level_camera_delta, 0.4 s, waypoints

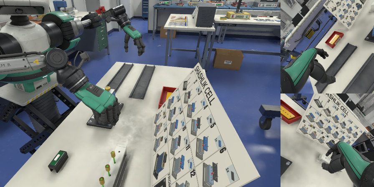R -104 354 391, 1 100 0, 98 -1 -22, 15, tips 15 26 125, 15 68 126, 7 43 74, -10 40 66, -22 40 59. L -39 313 912, 0 100 0, -84 0 55, 77, tips 15 -1 124, 24 -93 125, 7 -93 126, -10 -40 66, -22 -39 59. Base. Camera 496, 0 54 84, 100 0 0

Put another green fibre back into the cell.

R524507423500500498501t500500499i500500500m500500500r500500499l501500500 L500500500500500500501t500501500i500500500m500500500r500500499l500500500 B500500500
